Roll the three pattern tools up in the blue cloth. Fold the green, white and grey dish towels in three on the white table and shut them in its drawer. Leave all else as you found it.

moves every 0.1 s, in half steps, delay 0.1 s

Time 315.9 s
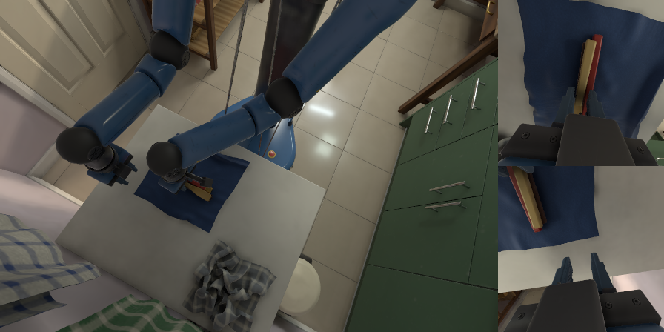C573 R423673293500600500454500411034e459623364 L464678289500600500550500586024e532620331

R514504484 L535488444500496500507
R517504480 L541496430500496500500
R519506479 L545502426500496500510
R520506481 L546504427500496500500
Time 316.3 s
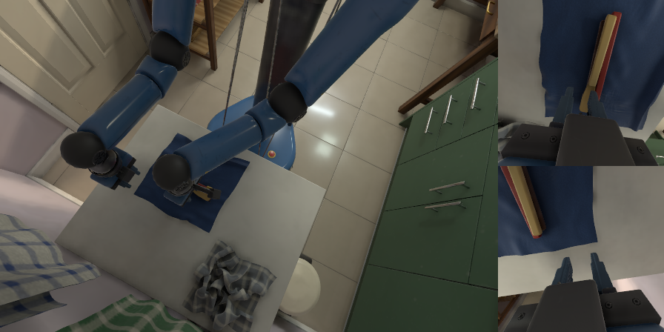C573 R426673290500600500454500411034e459622363 L471674278500600500548500588031e535620326

R518508482 L544504431499496498500
R514514484 L535510440
R512520487 L526518453498498501500
R504520491 L516520474
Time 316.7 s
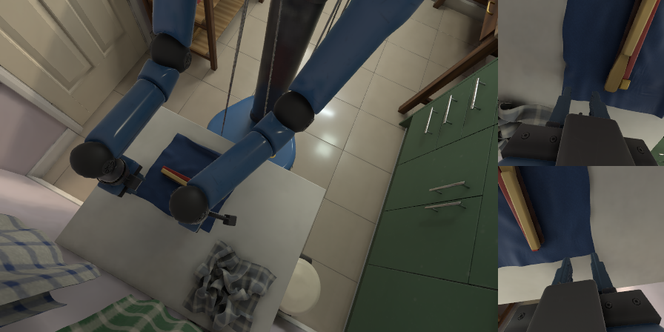C573 R430676286500600500454500411034e460621360 L480676263500600500546500589034e537617319

R503516496 L506516490500500500503
R502508499 L499508498
hold
hold
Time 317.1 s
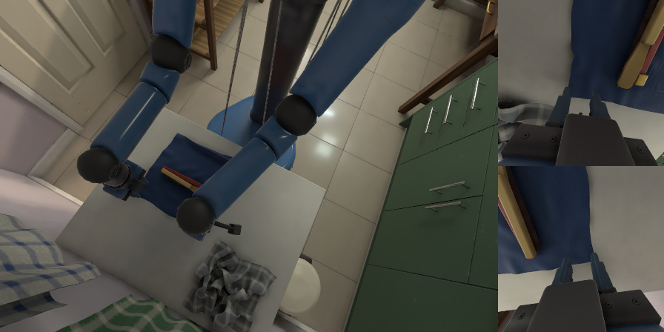C573 R430679285500600500454500411034e460620359 L482679259500600500545500589037e537617317

R500500500
hold
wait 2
R498504501 L501506502
R498510501 L501512502
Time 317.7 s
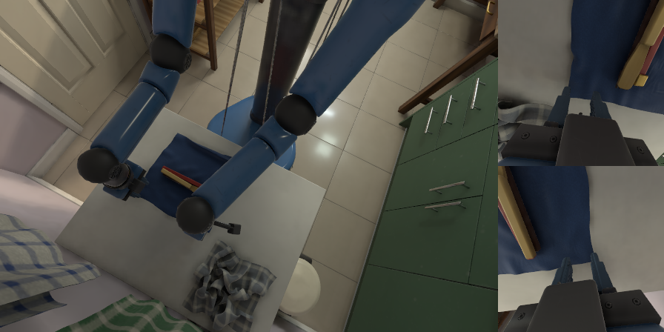C573 R430680285500600500454500411034e460620359 L482679259500600500545500589037e537617317

R500516500 L501516502
R500520500500498500500 L501520502
R500518500 L500518500
R499512498 L500512500
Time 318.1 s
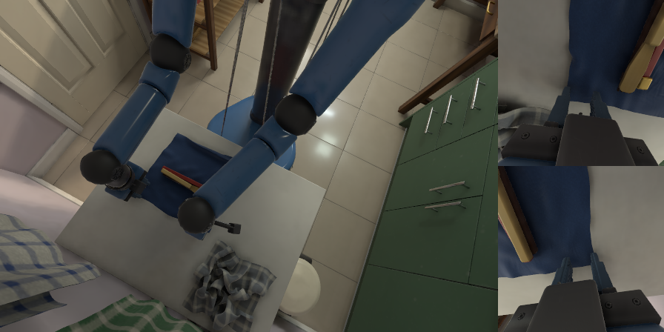C573 R430683285500600500455500411034e460620359 L482683260500600500545500589037e537617317

hold
L501502502500498500497
R501500502 L500500500500498500509
hold
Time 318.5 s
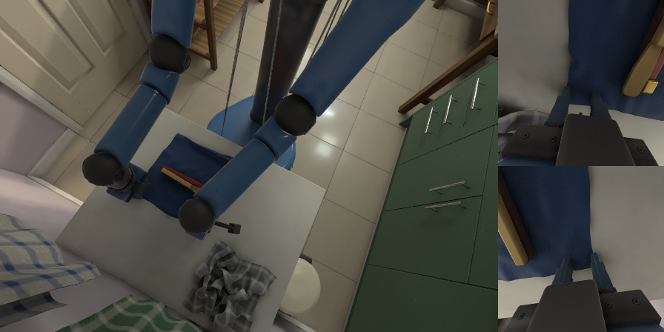C573 R430685285500600500455500411034e460620358 L482685260500600500545500589037e537617317

hold
hold
hold
hold
hold
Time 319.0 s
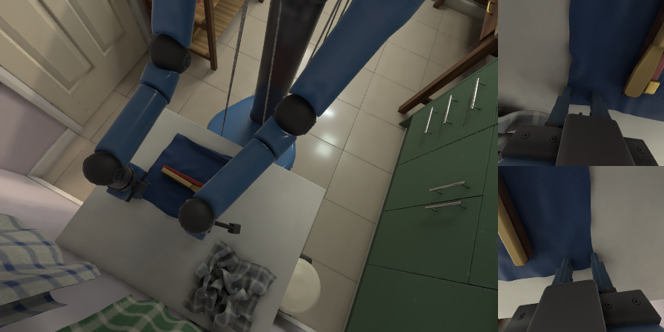C573 R430685285500600500455500411034e460620359 L482685260500600500545500589036e537616317

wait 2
R500502500 L501502502
R500504500 L501504502
R500506500 L501506502
R500508500 L501508502
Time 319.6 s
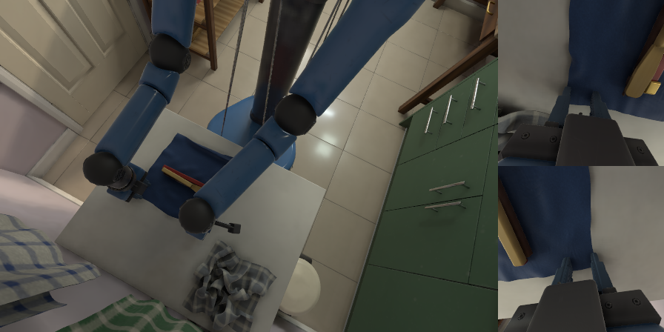C573 R430685285500600500455500411034e460620358 L482685260500600500545500589036e537616317

R501508502500500500497 L501508502500500500495
L502508504
R502510504502500499491 L503508505500500500490
R503510505 L503510505
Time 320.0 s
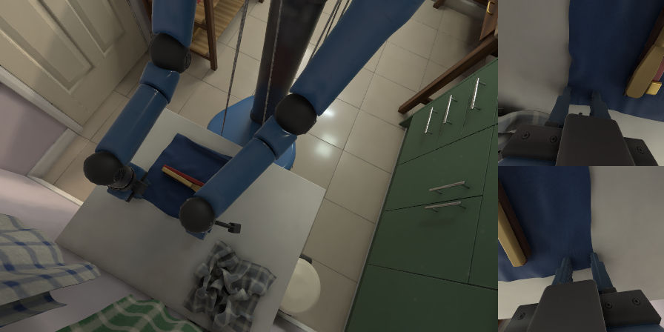C573 R430685285500600500455500411032e460620358 L482685260500600499545501589036e537617317

R503510505500500500496 L502510504502500499490
R503508505 L502508504
R502510504500500500496 L502508504500500500494
R503510505
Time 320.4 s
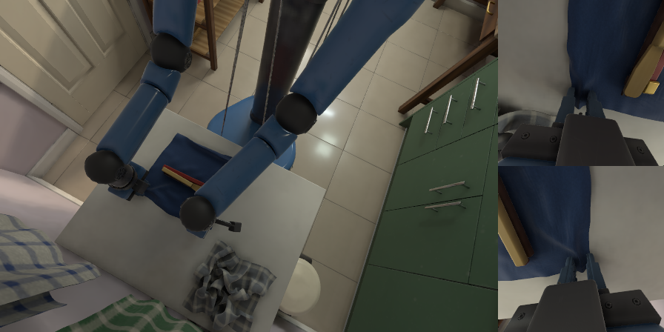C573 R430685286500600500455500411022e460620359 L482685261500600500545500589023e537617318

R503508505502500499494 L502508504500500500496
R503508505 L504510504
R502508504500500500497 L504510504500500500496
R503508505 L504510507
